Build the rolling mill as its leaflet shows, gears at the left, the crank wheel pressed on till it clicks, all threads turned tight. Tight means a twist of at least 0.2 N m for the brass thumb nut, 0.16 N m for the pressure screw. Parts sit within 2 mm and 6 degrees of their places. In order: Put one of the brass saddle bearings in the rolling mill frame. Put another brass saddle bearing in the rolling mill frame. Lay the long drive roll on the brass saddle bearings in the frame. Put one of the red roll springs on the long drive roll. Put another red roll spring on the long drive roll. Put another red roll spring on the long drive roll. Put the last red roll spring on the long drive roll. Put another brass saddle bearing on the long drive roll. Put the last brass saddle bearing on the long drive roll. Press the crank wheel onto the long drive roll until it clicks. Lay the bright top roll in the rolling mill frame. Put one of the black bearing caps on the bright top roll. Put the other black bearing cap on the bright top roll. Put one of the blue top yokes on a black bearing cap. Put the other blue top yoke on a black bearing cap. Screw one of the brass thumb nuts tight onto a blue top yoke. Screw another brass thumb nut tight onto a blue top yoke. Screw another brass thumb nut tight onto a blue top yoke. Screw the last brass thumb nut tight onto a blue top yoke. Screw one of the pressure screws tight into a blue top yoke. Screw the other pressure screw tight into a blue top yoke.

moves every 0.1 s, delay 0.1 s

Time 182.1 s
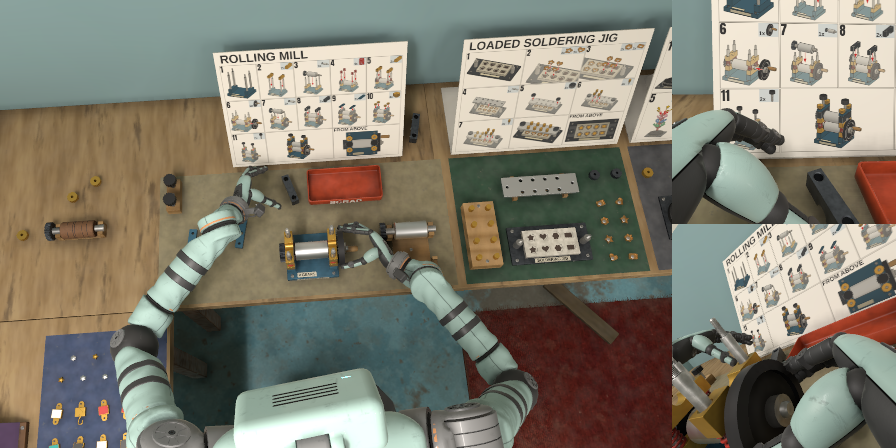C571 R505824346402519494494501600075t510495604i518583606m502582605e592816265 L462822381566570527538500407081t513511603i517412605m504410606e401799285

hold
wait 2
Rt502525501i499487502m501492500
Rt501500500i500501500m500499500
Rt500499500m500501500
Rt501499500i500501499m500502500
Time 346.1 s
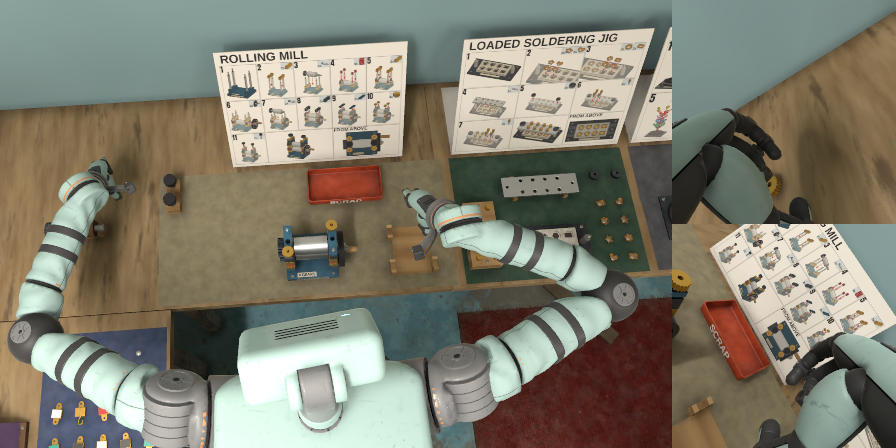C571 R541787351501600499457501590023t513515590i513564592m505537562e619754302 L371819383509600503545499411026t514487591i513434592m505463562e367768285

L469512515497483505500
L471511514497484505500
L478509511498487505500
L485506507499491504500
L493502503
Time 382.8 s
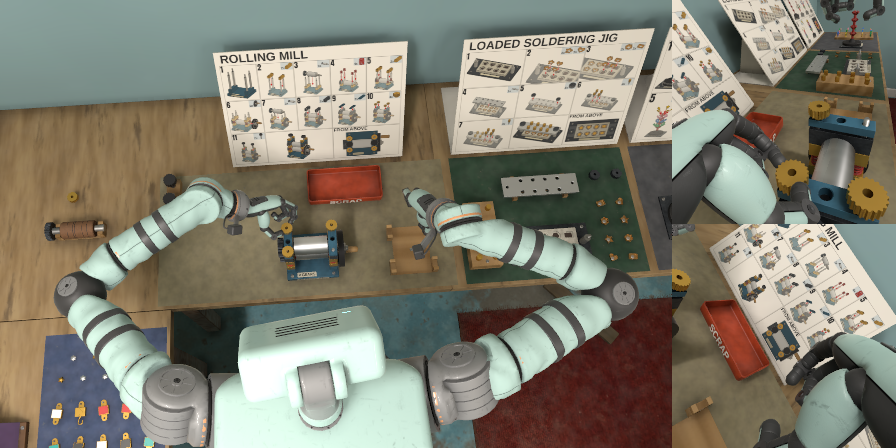C571 R541787351501600499457501590023t513515590i513564592m505537562e619754302 L474805350545576454428500430011t519478592i515446591m506463555e381774305

L503498495500518500500
L503498495501517500500t497477485m500499499
L502498494501511500500
hold
hold
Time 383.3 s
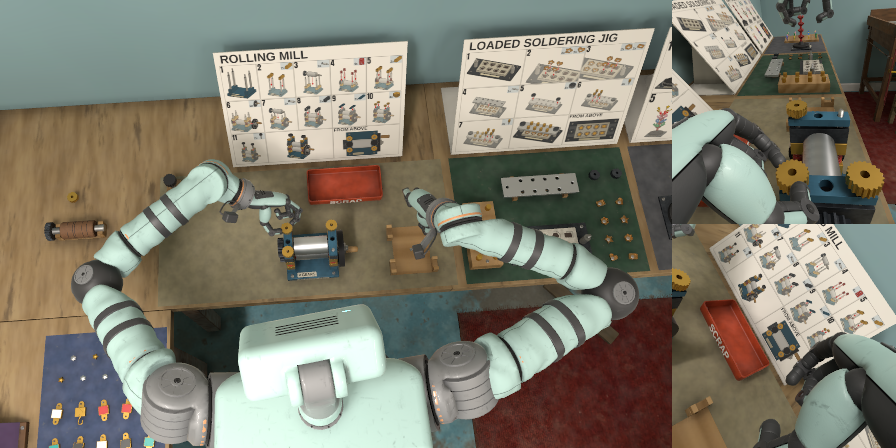C571 R541787351501600499457501590023t513515590i513564592m505537562e619754302 L474805350532577444413501450011t518477592i515446591m506462553e388775311

L501498495
L501498495500502500500
L501498495500508500500
L502498496500514501500
L502499496500517501500
L501499496500516500500
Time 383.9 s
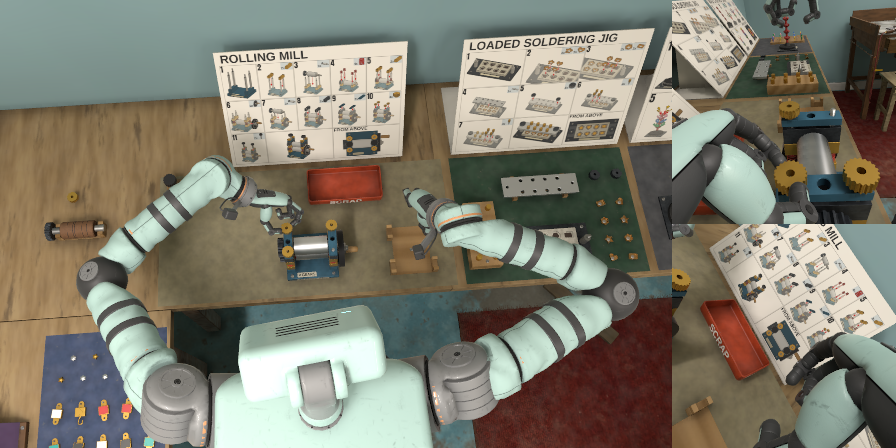C571 R541787351501600499457501590023t513515590i513564592m505537562e619754302 L474805349526577441409500459011t518477592i515446591m506462553e391775314

L501499496500511500500
hold
hold
Lt497477484
Lt498481489i503517491
Lt498493497i501506498
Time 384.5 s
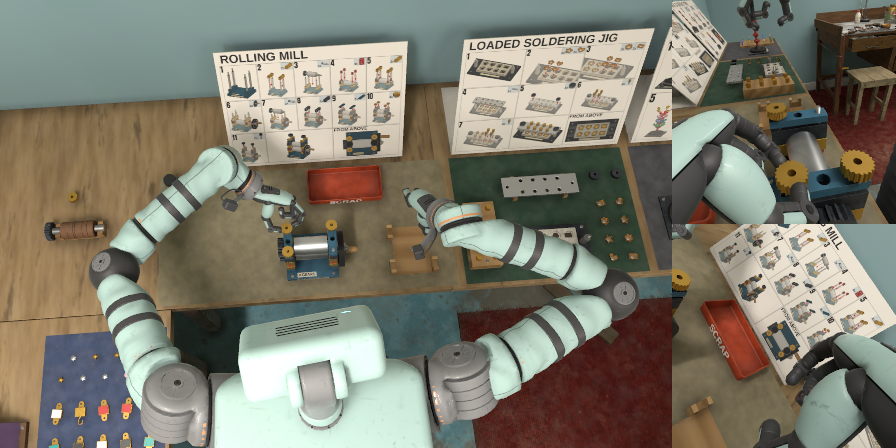C571 R541787351501600499457501590023t513515590i513564592m505537562e619754302 L474805349518576438404501473011t518478592i515446591m506462553e395775317

Lt500501500i499500500
Lt500502500i498499500
Lt501502500i500498500
Lt501502500i500498500
L499499499t499506500i499495500m500500501
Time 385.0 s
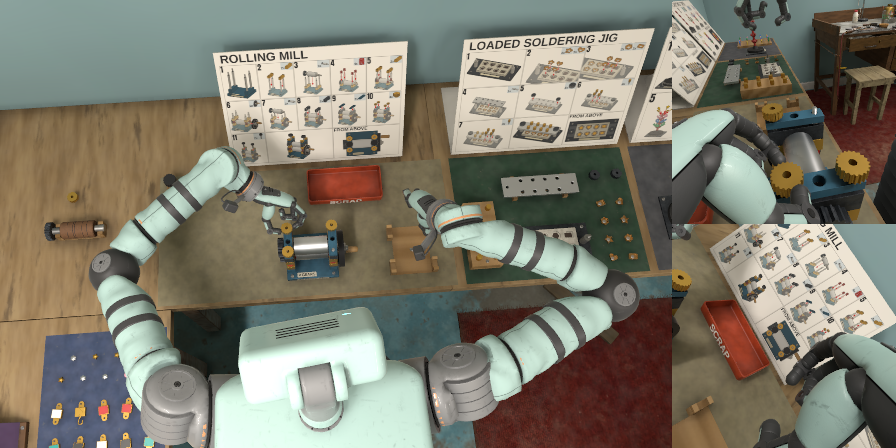C571 R541787350500600499457501590023t513515590i513564592m505537562e619754302 L474805348517576438403501474014t518480592i514444592m506462553e395775317

Lt497507499i499493500m500501505
Lt496504499
Lt497501499m500500505
Lt498499499m500500505
hold
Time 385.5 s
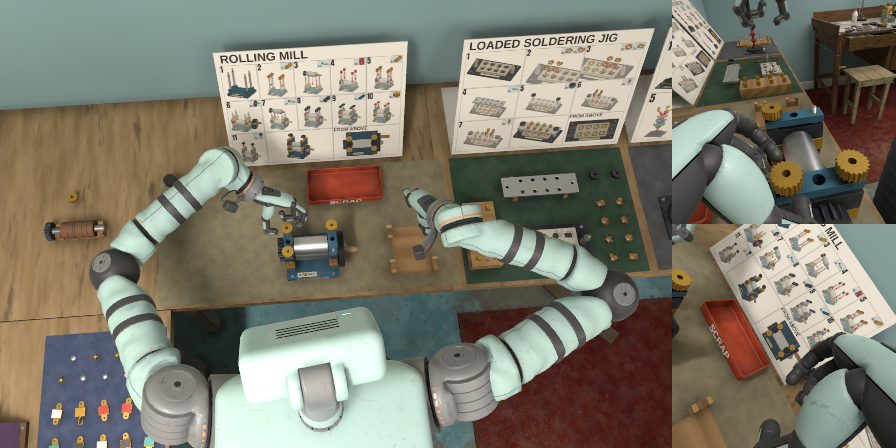C571 R541787351500600499457501590023t513515590i513564592m505537562e619754302 L474805348517576438403500474023t514486591i513437592m506463557e395775317

Lm500501503
hold
Lm500500501
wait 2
L501498499
L503499500
L503499500
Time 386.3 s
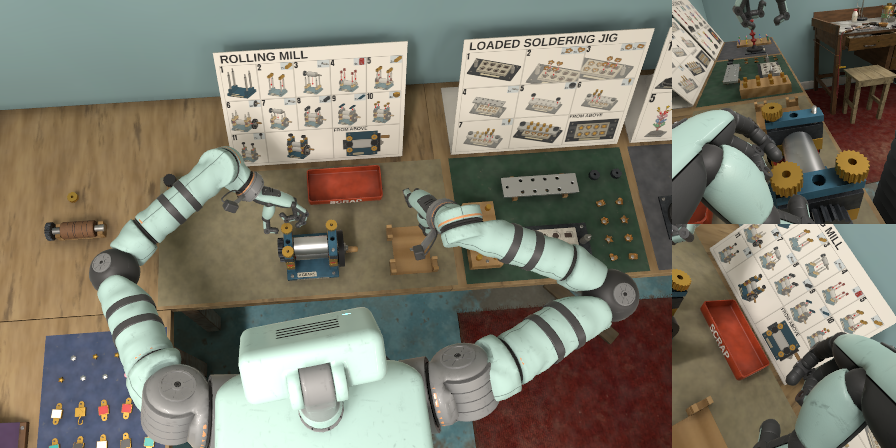C571 R541787351500600499457501590023t513515590i513564592m505537562e619754302 L475805348517576438403500474023t513485591i513436592m506463562e396775317

hold
hold
L499486500
L497475502t500502500i500498500
L491479503501497501500
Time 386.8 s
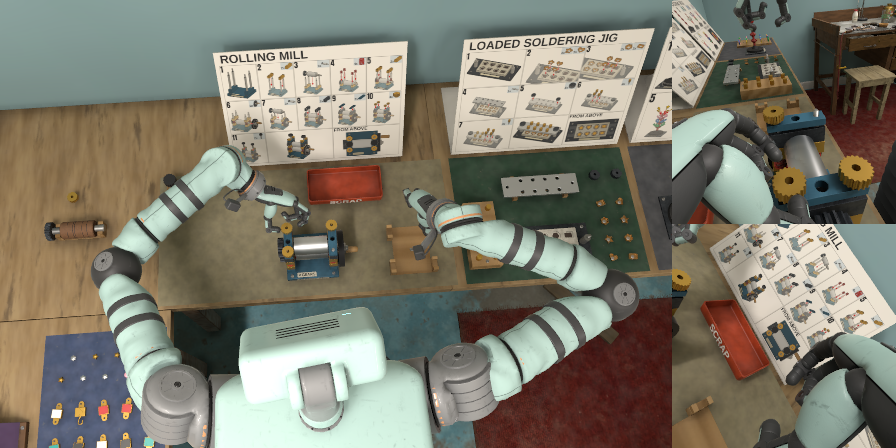C571 R541787351500600499457501590023t513515590i513564592m505537562e619754302 L475802349517576438403500474023t513485591i513436592m506463562e396774318

L484489504502492502500
L476498505502488503500
L470503505503485504500
L466505505503484504500
L465505506503483504500
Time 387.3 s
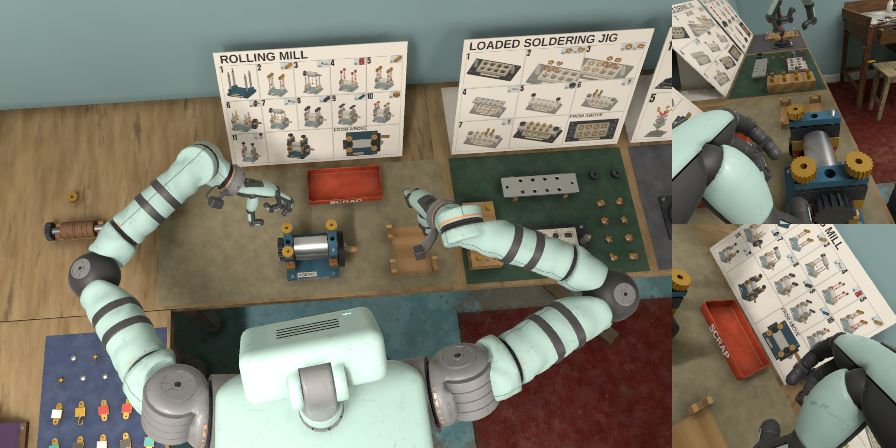C571 R541787351500600499457501590023t513515590i513564592m505537562e619754302 L466798352524580444409497458025t514487591i513435591m506463562e387769312

L466505506504482504500
L466505505504482504500
L466505506504483504500
L466505506503483504500
L466505506503483504500
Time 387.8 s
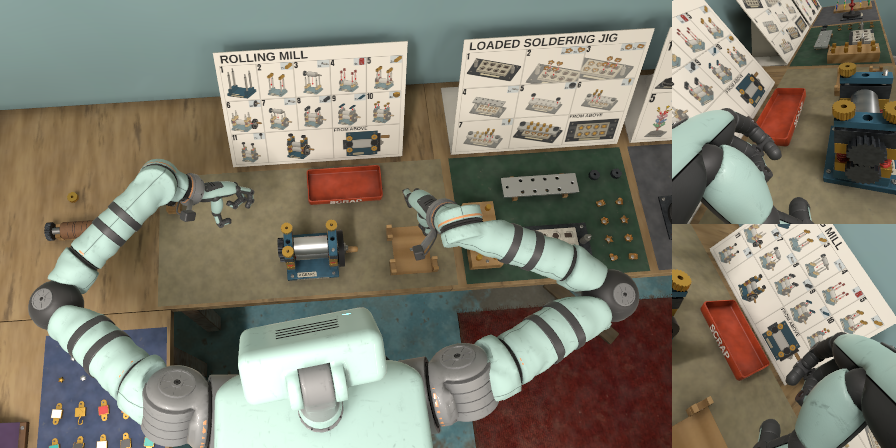C571 R541787351500600499457501590023t513515590i513564592m505537562e619754302 L447802356534585460429495430025t514487591i513435591m506463562e373766298

L467505505504483504500
L467505505504483505500
L467505506503482505500
L467505506503482504500
L467505505504483504500
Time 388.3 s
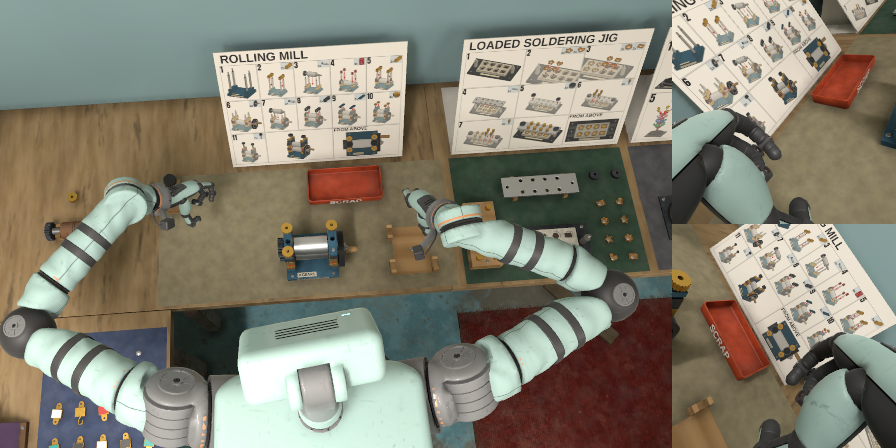C571 R541787351500600499457501590023t513515590i513564592m505537562e619754302 L428805361537590477457495410025t514487591i513435591m506463562e366761286

L467505506504483505500
L467505506504482505500
L467505506503482505500
L467505506501483505500
L468505506500483505500
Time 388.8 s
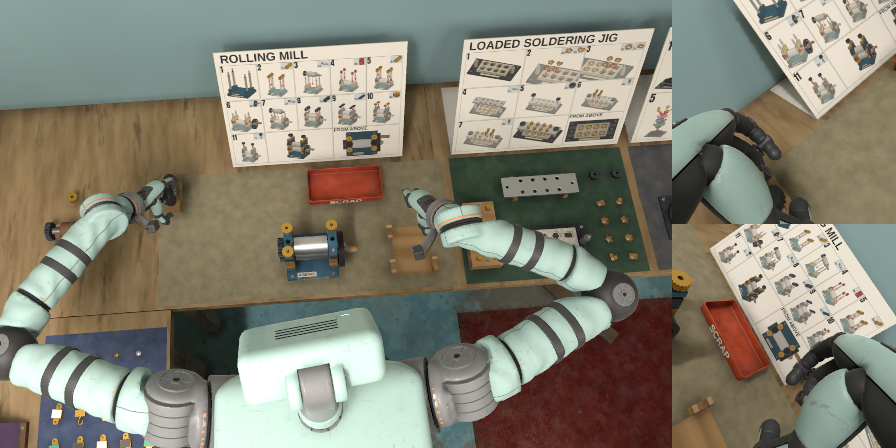C571 R541787351501600499457501590023t513515590i513564592m505537562e619755302 L409809365534594495489499401025t514487591i513435591m506463562e362756277

L468505506499482505500
L468505506498482505500
L468505507498482506500
L468505507499482506500
L468505507499482506500
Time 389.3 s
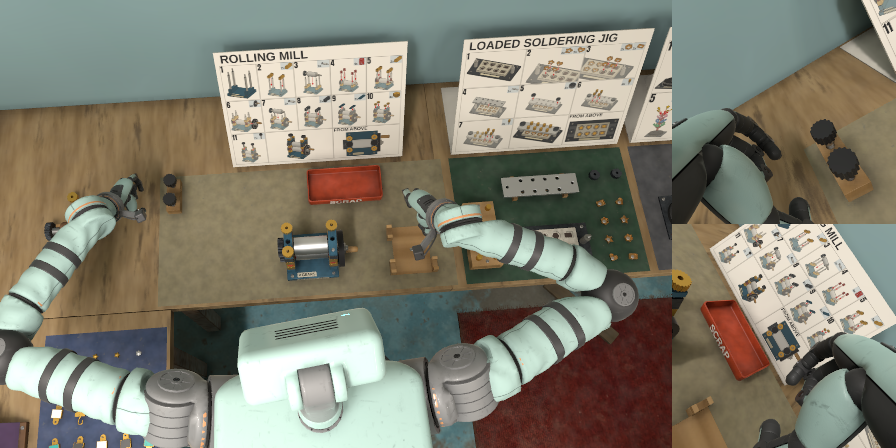C571 R541787351501600499457501590023t513515590i513564592m505537562e619755302 L391813369526597503523497403025t514487591i513435591m506463562e362754276

L468505507498483506500
L468505507498483506500
L468505507498482506500
L469506507498482505500
L468506507498482505500
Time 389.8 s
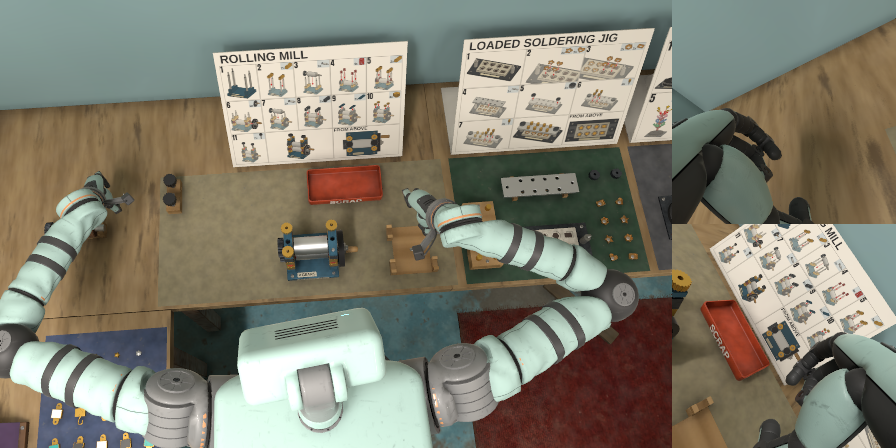C571 R541787351501600499457501590023t513515590i513564592m505537562e619754302 L372817373515599507554498416025t514487591i513435591m506463562e363757279

L469506507498482506500
L469508507497482505500
L469510507496483504500
L469511507496483504500
L471511508497484504500
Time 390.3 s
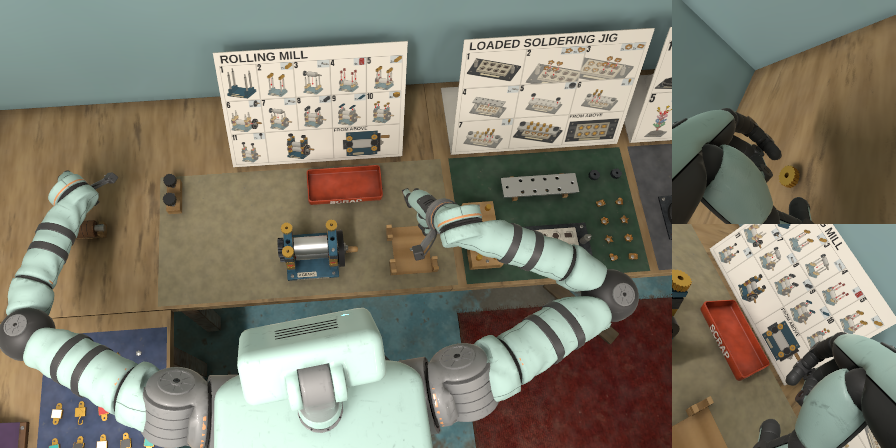C571 R541787351501600499457501590023t513515590i513564592m505537562e619754302 L354822377505600504579499439025t514487591i513435591m506463562e366762287

L478509506497487503500
L485505503498491503500
L493501501499495502500
hold
hold
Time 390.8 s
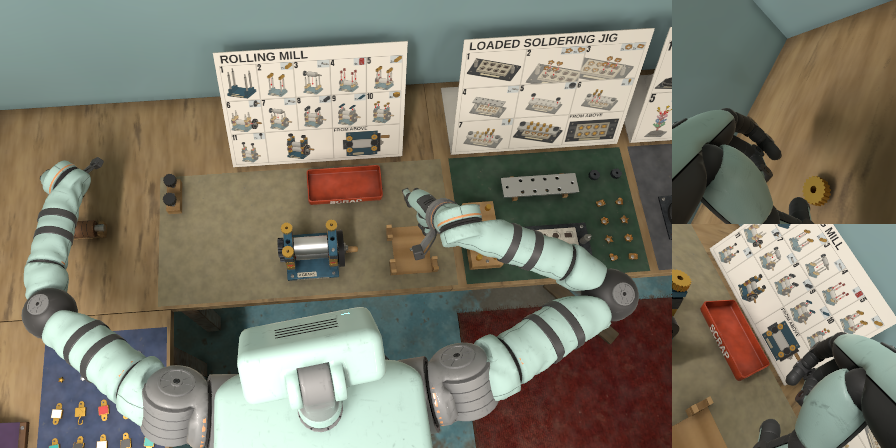C571 R541787351501600499457501590023t513515590i513564592m505537562e619754302 L342826380500600500590500457025t514487591i513435591m506463562e372767296

hold
hold
hold
L501498500
hold
L501498499
